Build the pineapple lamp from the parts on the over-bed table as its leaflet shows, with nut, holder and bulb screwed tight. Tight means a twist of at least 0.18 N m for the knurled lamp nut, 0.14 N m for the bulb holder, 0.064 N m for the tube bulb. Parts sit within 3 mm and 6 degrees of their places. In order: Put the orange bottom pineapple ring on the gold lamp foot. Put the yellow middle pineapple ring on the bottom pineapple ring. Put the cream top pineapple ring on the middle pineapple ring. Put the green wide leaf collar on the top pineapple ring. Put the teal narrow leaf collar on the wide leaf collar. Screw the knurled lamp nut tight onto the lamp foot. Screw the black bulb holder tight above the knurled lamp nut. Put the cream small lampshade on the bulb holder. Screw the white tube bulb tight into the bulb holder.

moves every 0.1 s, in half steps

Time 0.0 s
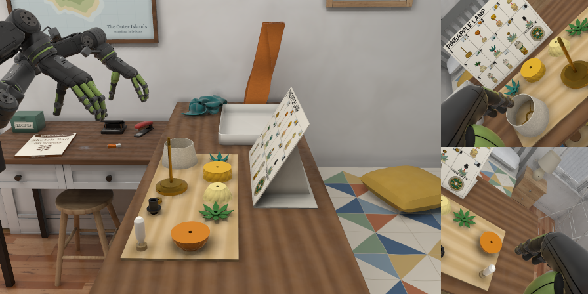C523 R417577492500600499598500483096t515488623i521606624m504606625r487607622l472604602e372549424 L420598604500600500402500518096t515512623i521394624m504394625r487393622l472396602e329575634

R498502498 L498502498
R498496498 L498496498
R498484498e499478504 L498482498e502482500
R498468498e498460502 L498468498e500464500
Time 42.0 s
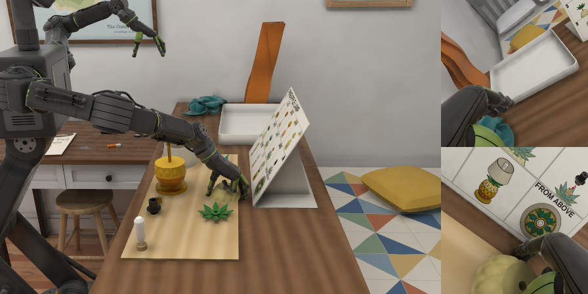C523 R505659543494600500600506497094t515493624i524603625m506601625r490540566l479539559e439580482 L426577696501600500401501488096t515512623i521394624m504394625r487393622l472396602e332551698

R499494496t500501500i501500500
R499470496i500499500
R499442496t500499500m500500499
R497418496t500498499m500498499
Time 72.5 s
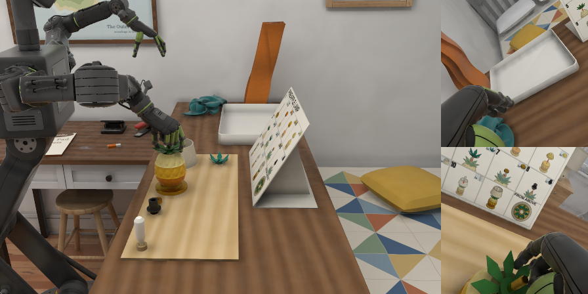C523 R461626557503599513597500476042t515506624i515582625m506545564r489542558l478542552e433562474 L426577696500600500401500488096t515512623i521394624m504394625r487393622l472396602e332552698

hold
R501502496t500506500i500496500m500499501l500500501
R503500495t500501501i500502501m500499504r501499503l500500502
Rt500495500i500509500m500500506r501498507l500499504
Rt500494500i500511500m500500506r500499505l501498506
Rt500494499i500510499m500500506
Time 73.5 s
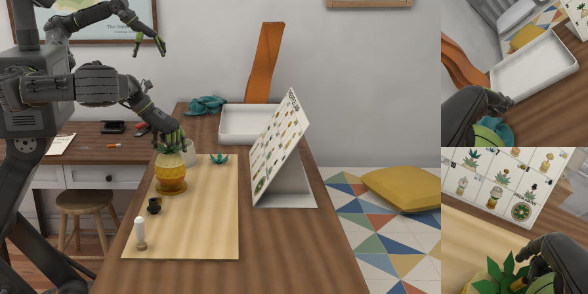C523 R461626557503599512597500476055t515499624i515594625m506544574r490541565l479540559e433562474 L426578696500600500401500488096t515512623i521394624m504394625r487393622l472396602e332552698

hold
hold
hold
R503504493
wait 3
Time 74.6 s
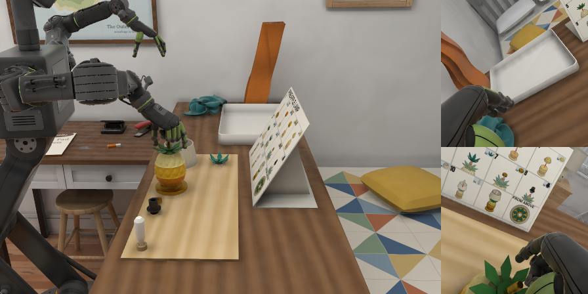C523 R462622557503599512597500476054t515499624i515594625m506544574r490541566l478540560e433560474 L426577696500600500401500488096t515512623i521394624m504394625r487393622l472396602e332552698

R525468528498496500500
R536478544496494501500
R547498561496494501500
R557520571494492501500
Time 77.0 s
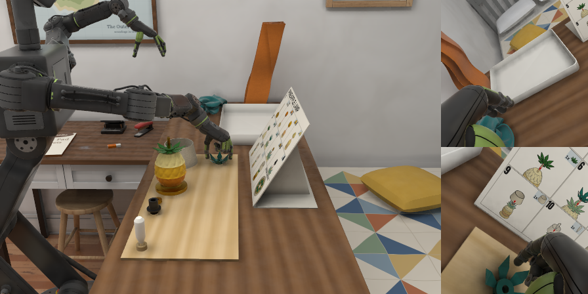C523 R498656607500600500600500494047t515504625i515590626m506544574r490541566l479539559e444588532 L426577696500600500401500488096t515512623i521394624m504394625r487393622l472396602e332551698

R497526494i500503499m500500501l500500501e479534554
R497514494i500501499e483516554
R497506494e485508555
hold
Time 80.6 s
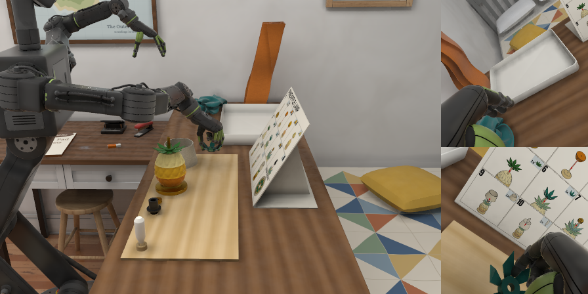C523 R491640594501600501600499494023t515519624i515570625m507544567r490541560l479540555e446584516 L426578696500600500401500488096t515512623i521394624m504394625r487393622l472396602e332551698

R460436424
R460436422
R459436420
R459436420
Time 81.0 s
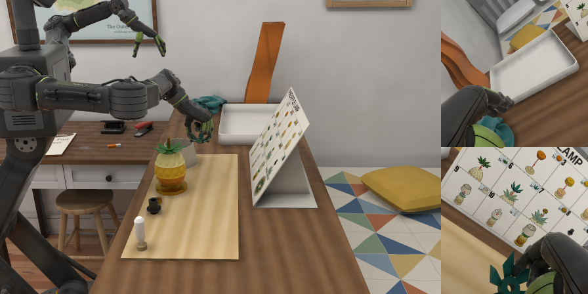C523 R483626578501600501600499494023t515519624i515570625m507544567r490541560l479540555e444576498 L426578696500600500401500488096t515512623i521394624m504394625r487393622l472396602e332551698

R459438420e494468475
R459442420
R458448420
R457456418
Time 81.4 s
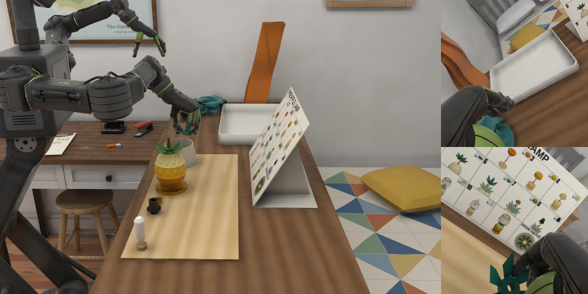C523 R473613562501600501600499494023t515519624i515570625m507544567r490541560l479540555e438571481 L426577696500600500401500488096t515512623i521394624m504394625r487393622l472396602e332551698

R462472423
R467486431
R477498449
R486504468
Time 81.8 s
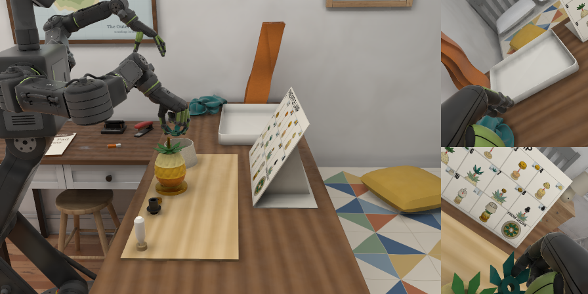C523 R467610551501600500600499494023t515519624i515570625m507544567r490541560l479540555e430569468 L426577696500600500401500488096t515512623i521394624m504394625r487393622l472396602e332551698

R493506483
hold
hold
hold
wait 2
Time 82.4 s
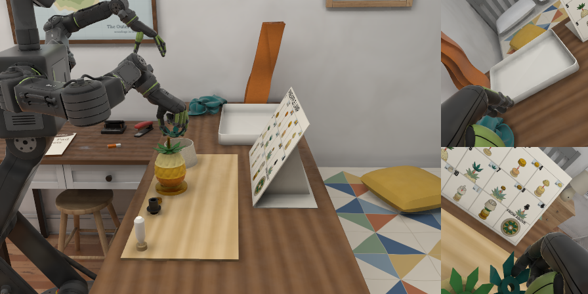C523 R466610549500600500600500494023t515519624i515570625m507544567r490541560l479540555e429569467 L426578696500600500401500488096t515512623i521394624m504394625r487393622l472396602e332551698

R503504495
hold
R503504495
hold
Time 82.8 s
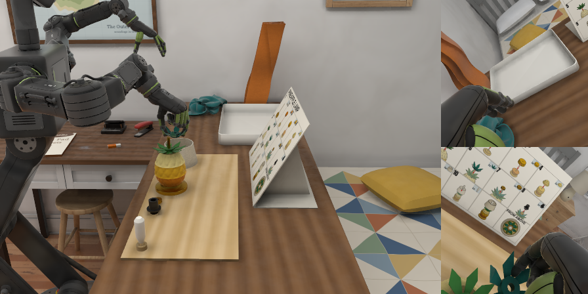C523 R467610549500600500600500494023t515519624i515570625m507544567r490541560l479540555e429570467 L426577696500600500401500488096t515512623i521394624m504394625r487393622l472396602e332551698

hold
hold
R492504503502500498500
R486506513504500497500
R478506522506500497500
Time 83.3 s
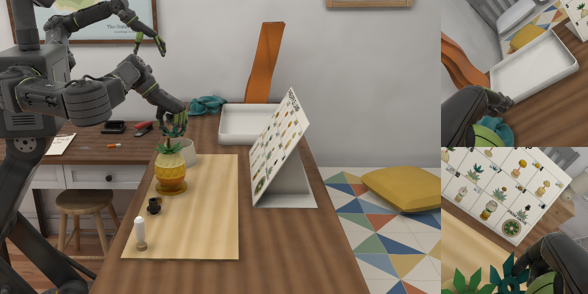C523 R466611551501600501600499494023t515519624i515570625m507544567r490541560l479540555e429570467 L426577696500600500401500488096t515512623i521394624m504394625r487393622l472396602e332551698

R475506529508500497500
R478510522508500497500
R486512513
R494516503502500500500
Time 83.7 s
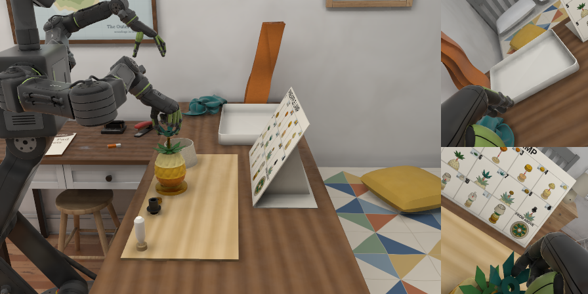C523 R461612556504600505600496493023t515519624i515570625m507544567r490541560l479540555e432571470 L426578696500600500401500488096t515512623i521394624m504394625r487393622l472396602e332551698

R500520498
R501522496
R501522496
R499524496
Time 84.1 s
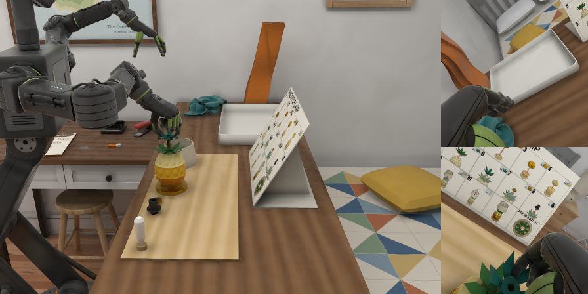C523 R461616557504600505600497493023t515519624i515570625m507544567r490541560l479540555e432573471 L426577696500600500401500488096t515512623i521394624m504394625r487393622l472396602e332551698

R501524496
R501524494
R501522494
R501522496
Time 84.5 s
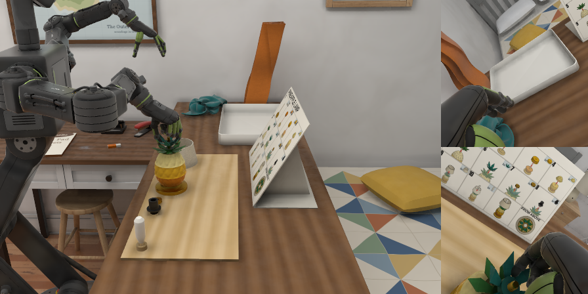C523 R461621557504600505600497494023t515519624i515570625m507544567r490541560l479540555e432575471 L426578696500600500401500488096t515512623i521394624m504394625r487393622l472396602e332551698

R501520496
R501514496
R501510494
R501508494
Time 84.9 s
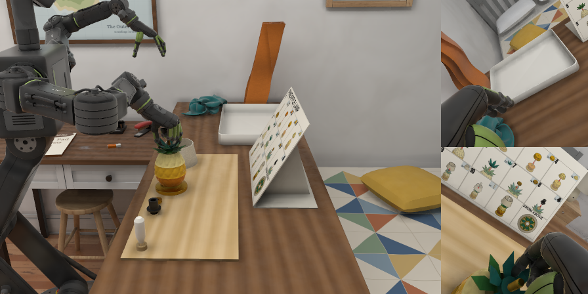C523 R461623557504600506600497494023t515519624i515570625m507544567r490541560l479540555e432576471 L426577696500600500401500488096t515512623i521394624m504394625r487393622l472396602e332551698

hold
hold
R501504496
R501502496t501500500i500501500m500500502r500500501l500500501
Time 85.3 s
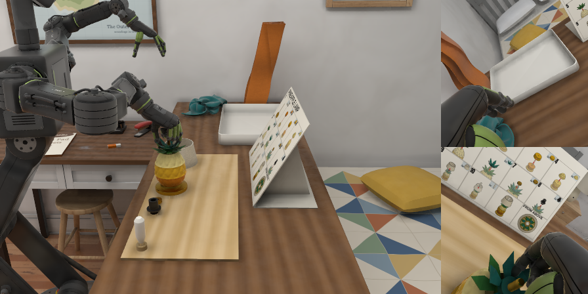C523 R461623557504600506600497493023t515519624i515570625m507544567r490541560l479540555e432576471 L426577696500600500401500488096t515512623i521394624m504394625r487393622l472396602e332551698

Rt500492500i499511500r500500502l501499502
Rt500486500i500519500m500500506r500500504l500498503
Rt500486500i500519500m500500506l500498503
R499502494t500486500i501515499
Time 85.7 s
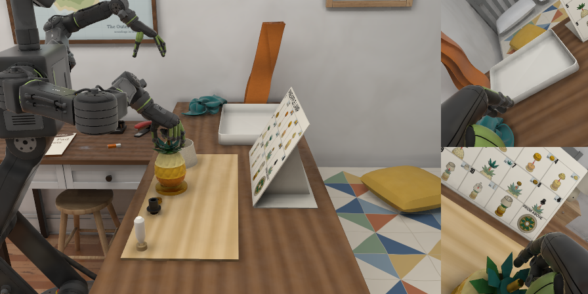C523 R461623557504600505600497493044t515506624i515588626m507544573r490541564l479538558e432576471 L426578696500600500401500488096t515512623i521394624m504394625r487393622l472396602e332551698

Rt500494500i500505500r500500502l500500502
Rt500499500i499500500
Rt500502500i500498500r500499501
Ri500498500r500499501
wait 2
R501496494
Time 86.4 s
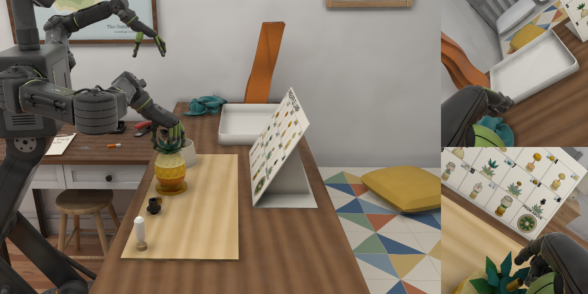C523 R461623557504600505600497494047t515504624i515589625m506544574r490540566l478539559e432576471 L426577696500600500401500488096t515512623i521394624m504394625r487393622l472396602e332551698

R500490488
R498484468
R497480446500496500500
R491484428500488500500
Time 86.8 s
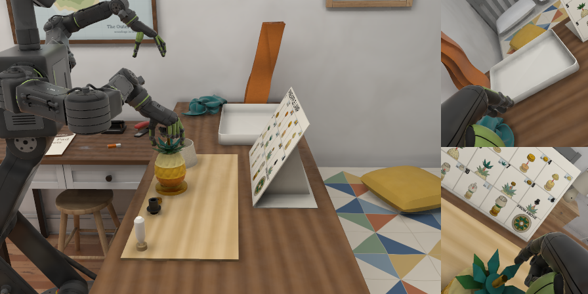C523 R460619551504600505600496495047t515504624i515589625m506544575r490540566l478539559e427574465 L426578696500600500401500488096t515512623i521394624m504394625r487393622l472396602e332551698

R487490425498478502500
R486498442498474502500
R488504464498472502500
R488508476498472502500
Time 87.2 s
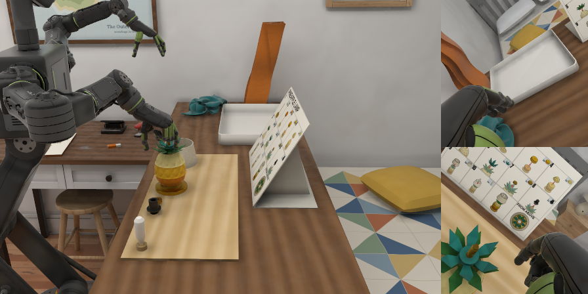C523 R457618539502600504599497513047t515504624i515589625m506544575r490540566l478539559e413574452 L426577696501600500401501488096t515512623i521394624m504394625r487393622l472396602e332551698

R488508480498476500500
R493508483498484500500
hold
hold
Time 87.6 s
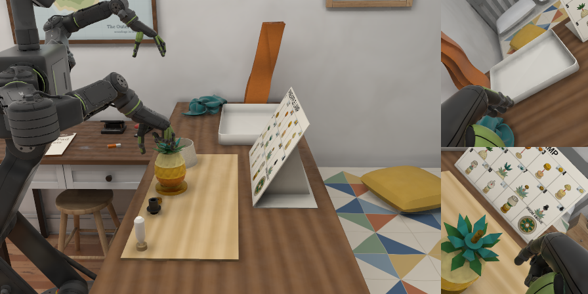C523 R455618537502600503597497525047t515504624i515589625m506544575r490540566l478539559e407574448 L426577696501600500401500488096t515512623i521394624m504394625r487393622l472396602e332551698

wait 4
R499504496
hold
hold
hold
Ri500501500
Rt500496500i502505500m499501511
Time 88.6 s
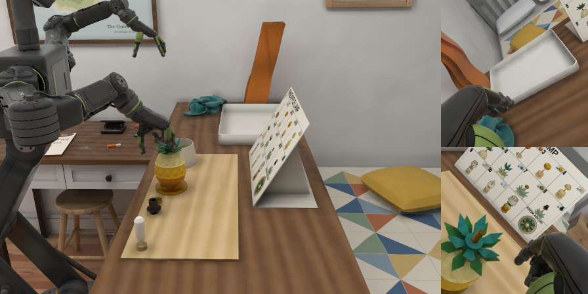C523 R455618537502600503597498524047t515504624i515590625m506544575r490540566l478539559e407574448 L426577696500600500401500488096t515512623i521394624m504394625r487393622l472396602e332551698

Rt500491500i505510500m498510532
Rt500486499i506511500m499539547
Rt500487499i506511499m501559539
Ri505507499m502545520
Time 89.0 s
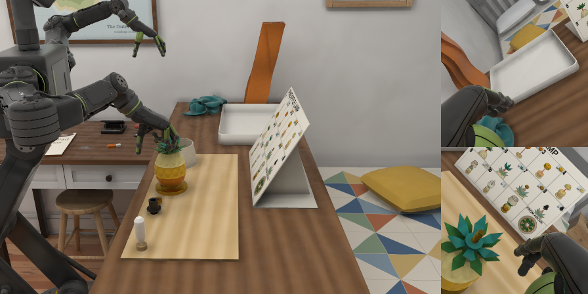C523 R455618537502600503597498525083t515491624i521602625m505576622r490540566l478539559e407574448 L426577696500600500401500488096t515512623i521394624m504394625r487393622l472396602e332551698

Rt500497499m501526502
Ri501501500m500512499
Rm500508499
hold
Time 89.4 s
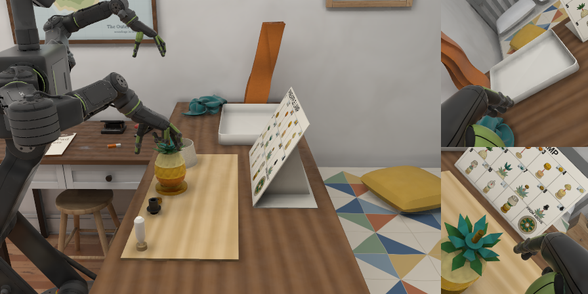C523 R455618537502600503597498524096t515488623i524606624m506606625r490540566l478539559e407574448 L426577696500600500401500488096t515512623i521394624m504394625r487393622l472396602e332551698

R501500496t500518502i500489501m500488500
R499492494500498502500i500486501m500488500
R497490492500492502500t500516501i500487500m500488500
R494496489498486500500t500511500i500489500m500488500
